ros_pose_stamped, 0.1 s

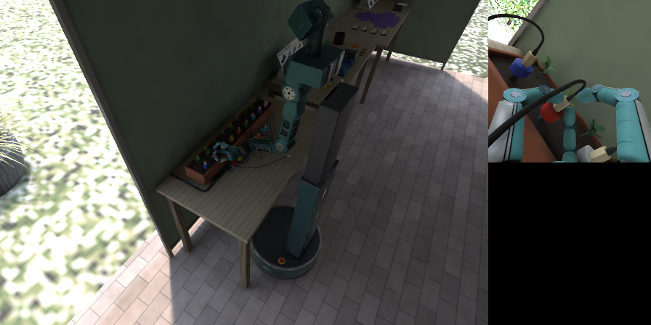R 491 146 959, 88 48 0, 46 -84 30, 23, tips 0 -19 137, 19 11 137, -16 9 137. Base. Camera -375 1015 2154, 40 -55 -73, -81 -58 -1
pose: {position: {x: 0.4913, y: 0.1461, z: 0.9585}, orientation: {x: -0.650, y: -0.277, z: -0.704, w: 0.070}}
gripper: {position: 0.0231}
thumb: {thumb_x: 0.0000, thumb_y: -0.0192, thumb_z: 0.1373}
index: {index_x: 0.0190, index_y: 0.0109, index_z: 0.1367}
middle: {middle_x: -0.0161, middle_y: 0.0093, middle_z: 0.1367}
base: {forward: 0.0000, left: 0.0000, turn_left: 0.000}

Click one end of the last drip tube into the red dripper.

pose: {position: {x: 0.4887, y: 0.1430, z: 0.9615}, orientation: {x: -0.650, y: -0.277, z: -0.704, w: 0.070}}
gripper: {position: 0.0286}
thumb: {thumb_x: 0.0000, thumb_y: -0.0212, thumb_z: 0.1353}
index: {index_x: 0.0210, index_y: 0.0120, index_z: 0.1367}
middle: {middle_x: -0.0191, middle_y: 0.0113, middle_z: 0.1366}
